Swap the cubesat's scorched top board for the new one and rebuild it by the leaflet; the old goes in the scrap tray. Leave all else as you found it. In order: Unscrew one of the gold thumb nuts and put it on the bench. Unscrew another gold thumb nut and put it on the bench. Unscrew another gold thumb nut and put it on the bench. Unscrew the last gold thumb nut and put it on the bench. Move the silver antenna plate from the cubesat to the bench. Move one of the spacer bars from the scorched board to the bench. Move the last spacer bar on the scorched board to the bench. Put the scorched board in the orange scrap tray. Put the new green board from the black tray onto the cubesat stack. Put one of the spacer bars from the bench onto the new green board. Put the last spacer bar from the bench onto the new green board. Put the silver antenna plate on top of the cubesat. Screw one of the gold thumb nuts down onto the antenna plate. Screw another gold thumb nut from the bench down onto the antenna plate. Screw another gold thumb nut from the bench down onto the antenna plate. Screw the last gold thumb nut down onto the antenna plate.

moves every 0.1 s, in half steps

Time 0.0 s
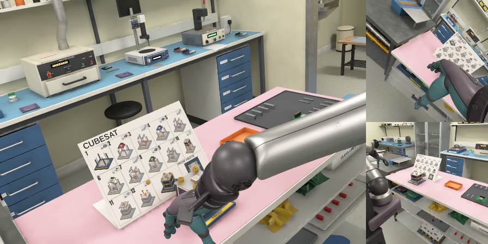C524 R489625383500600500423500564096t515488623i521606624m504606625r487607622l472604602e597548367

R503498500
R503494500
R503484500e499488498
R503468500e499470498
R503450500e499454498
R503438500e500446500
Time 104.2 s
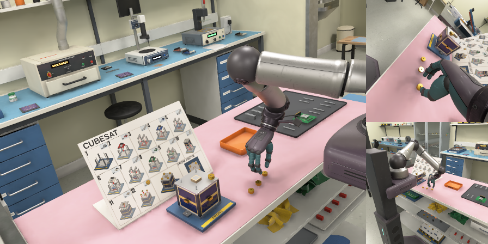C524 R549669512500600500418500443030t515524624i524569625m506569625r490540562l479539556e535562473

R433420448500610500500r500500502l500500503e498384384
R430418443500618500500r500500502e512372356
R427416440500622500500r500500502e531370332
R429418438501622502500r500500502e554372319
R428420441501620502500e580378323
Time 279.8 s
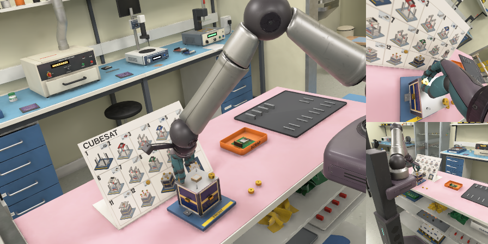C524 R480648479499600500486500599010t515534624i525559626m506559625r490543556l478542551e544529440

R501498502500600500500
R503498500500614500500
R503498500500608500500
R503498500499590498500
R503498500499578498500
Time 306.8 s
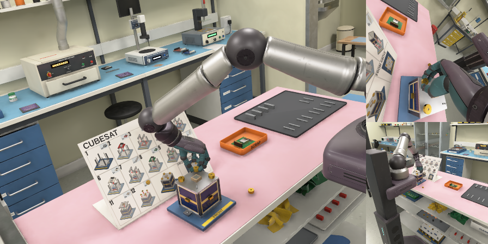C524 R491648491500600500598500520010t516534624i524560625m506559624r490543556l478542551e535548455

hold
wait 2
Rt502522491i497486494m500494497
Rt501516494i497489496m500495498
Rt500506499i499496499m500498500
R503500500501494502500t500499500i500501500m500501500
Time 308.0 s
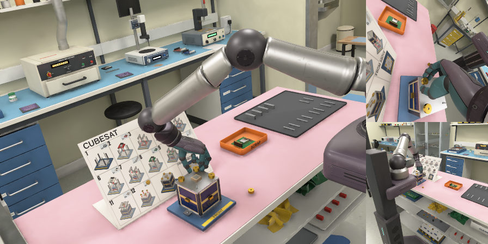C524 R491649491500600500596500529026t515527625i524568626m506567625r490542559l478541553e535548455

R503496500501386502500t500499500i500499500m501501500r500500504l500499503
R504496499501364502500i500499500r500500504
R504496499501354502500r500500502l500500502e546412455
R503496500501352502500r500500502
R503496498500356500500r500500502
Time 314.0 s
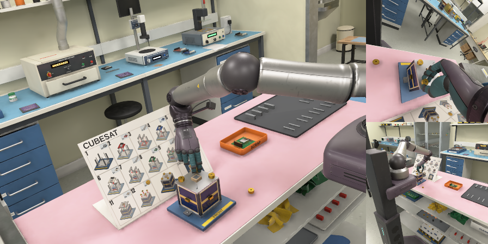C524 R492648492501600500500500400011t514533624i524560626m505559624r491541558l479540552e530562452

R504498499500644503500
R504498499500644503500
R503498498501642502500m500492497r500501499l500501499
R503498498500642500500
R503498498500642500500e524448409
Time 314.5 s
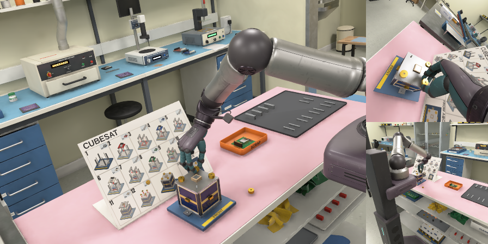C524 R492648492500600500412500452011t514533624i524559626m505559625r490542556l478542551e534547442

R503498498500642500500
R503498498502642499500e530466387
R503498498502638499500
R503498498503618500500
R503498498503594500500
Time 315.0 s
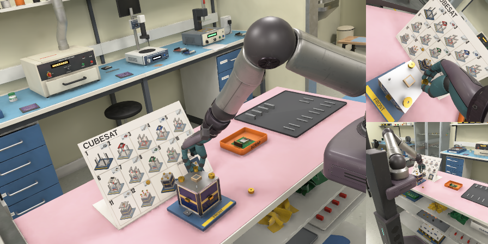C524 R492648491500600499412501548011t514534624i524560626m505559625r490542556l478542551e540538421

R503498498503570500500
R503500498502554499500e520462513
R504502499502546499500e524444562
R503500500502542499500
R500498500503540500500t503522491i497483494r500501499
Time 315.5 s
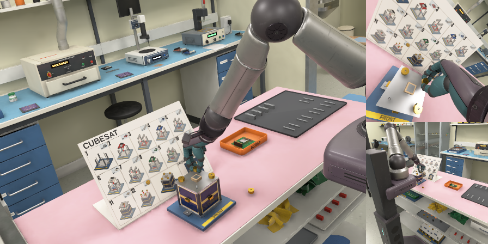C524 R492648491500600499438501579010t516535624i524561626m505560625r490542556l478542551e546528429

R500496500503538500500
R500496500502540499500
R500498500500550500500
R500498500500568500500
R500498500500596500500
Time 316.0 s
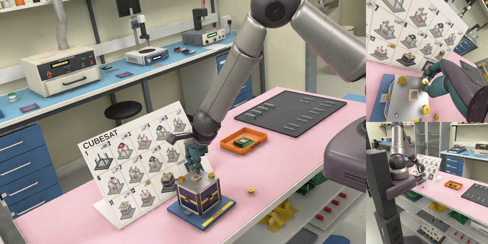C524 R492648491499600500473499596010t515534624i526558626m505559625r490543556l478542551e549523443

R501498502499622498500
R501498502499636498500e455562526
R501498502499642498500
R503498500500642500500
R503498500500642500500
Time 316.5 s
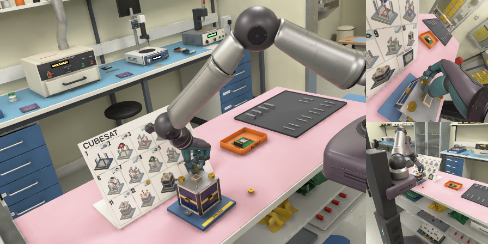C524 R492648491500600501567500574010t515534624i526558626m505559625r490543556l478542551e540536448

R503498500500642500500
R503498500500630500500e473584568
R503498500499586498500
R503498500498542501500
hold
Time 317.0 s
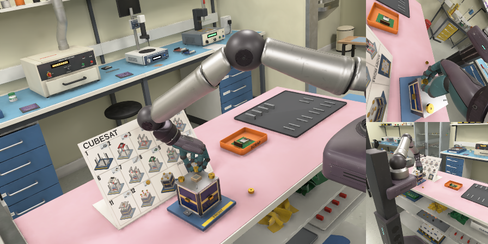C524 R492648491500600500599500513010t515534624i526558626m505559625r490543556l478542551e535550458

hold
R503498500500500500500
hold
Rt502524491i495484493m501493497
Rt501521492i496486494m500494497
Rt500510497i498494498m500497499
R503498500501496502500t500499500i501500500m499500500
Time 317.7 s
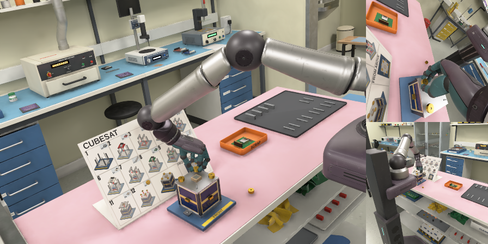C524 R492648491500600500599500513010t515533624i526558626m506559625r490543556l478542551e535550459

R503498500501492502500t500497500i500503500m500503500
R503498500501486502500t500496500i500504500m500505500
R503498500500472500500t500493500i500510499m500509500r500499502l500499501
R501498502500458500500t500494500i499509499m500506500r500498506l501498505
R503498500501428502500t500497500i498506499m501504500r500499505l500498504
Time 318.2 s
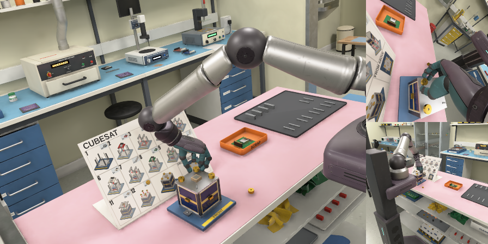C524 R492648491500600499596500527026t516526624i526568625m505567625r490541558l478541552e535548457

R503498500501398502500i498501500r500498504l501499506
R504498499501374502500i499498500r500499505
R504496499502362499500l501500504e541420454
R504496499502358499500r500501503l500500502
R502498499501358502500r500500502
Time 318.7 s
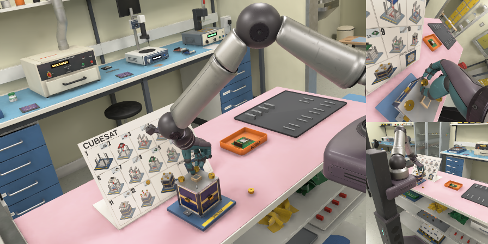C524 R492648492500600500541500591027t516526624i524568625m506568625r490540565l479539559e542533447

R503498498501374502500r500500501
R504498495500396500500l500500501
R505498496500416500500
R503498498500426500500
R503498498498436501500e508488481
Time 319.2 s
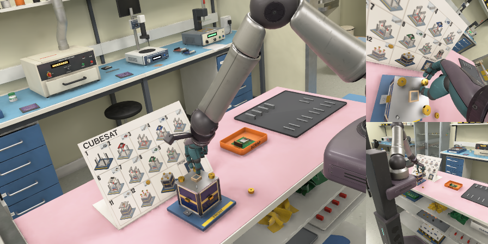C524 R492648491500600500466500594027t516526624i524568625m506568625r490540566l478539560e548523443

R504498499498446501500e501498472
R504502499498452501500
R507504500500456500500
R506500498500458500500e460584347
R503496498500458500500t499500500
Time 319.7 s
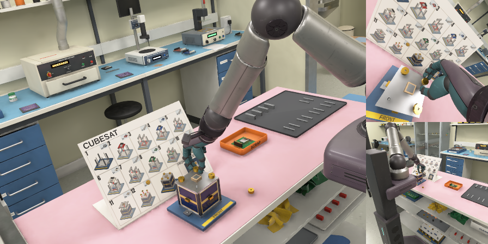C524 R493649491501600499434501575026t517527624i524568625m506568625r490540566l478539560e545529427

R500494500501448502500e469580416
R500496503500418503500
R501496504500388503500e463554528
R501496504500368503500
R501496502500360503500e463538598
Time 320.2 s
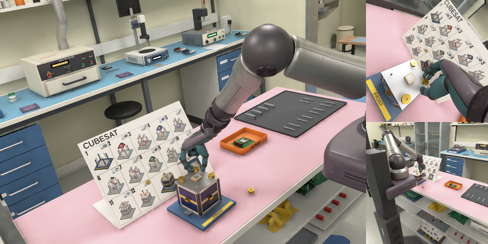C524 R492648491501600500402501521027t515526624i524568625m506568625r490540566l478539560e538543422

R504496502500358503500
R506498501498358501500
R504498502496360501500e474554599
R504500502497360500500
R504498502497360500500
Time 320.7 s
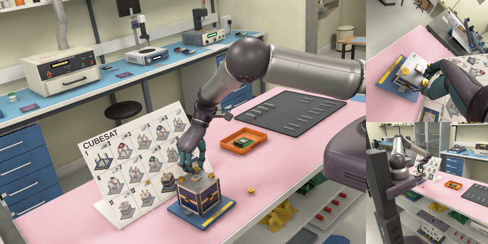C524 R492648491500600501433501425027t515526624i524568625m506568625r490540566l478539560e532552442

R503498500497358500500
R501498502497358500500
R501500502499360498500
R501500502500360500500e488574507
R502498499500360500500
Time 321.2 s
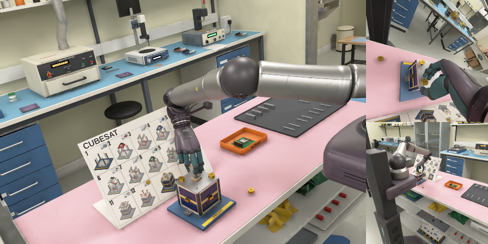C524 R492648492500600501532501405026t515526624i524568625m506567625r490540566l478539560e529566451

R503500498499360498500m500501501
R500498497499360498500
R502498499500360500500
R500498497500360500500
R502498499503358500500
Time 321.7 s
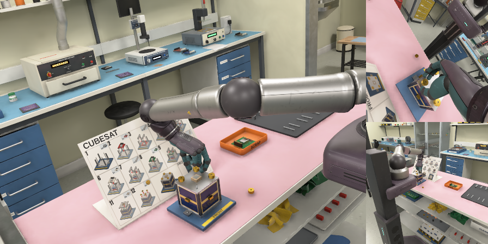C524 R492648491499600499598500480027t515526624i524568625m506568626r490540566l478539560e528573438

R502496499502372499500
R503496500502414499500
R503496500502458499500
hold
hold
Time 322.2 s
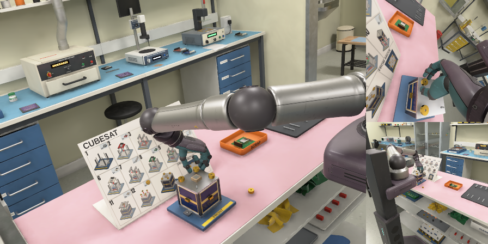C524 R492648491501600499593500538027t515526624i524568625m506568626r490540566l478539560e530572421

hold
Rt500502500i500499500m500497500
R504498499501502502500t500505500i500496500m500495500
Rm500494500
Rt500504500i500496500m500494500
R502498499500504500500t500504500i500496500m500494500
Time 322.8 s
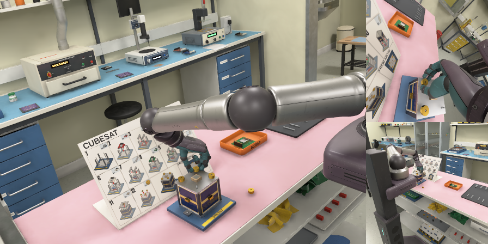C524 R492648491500600500593500537018t515530624i524564625m506562626r490540566l478539560e530572421

R502498499500508500500t500504500i500496500m500494500
R503498500500516500500t500499500i500496500m500499499
R503500500500528500500t500504499i499499500m500496498
R501500502498552501500t501513496i498495498m499492496r500501498l500500498
R501500502498576501500t502519494i498493498m499490496r500500497l501500497
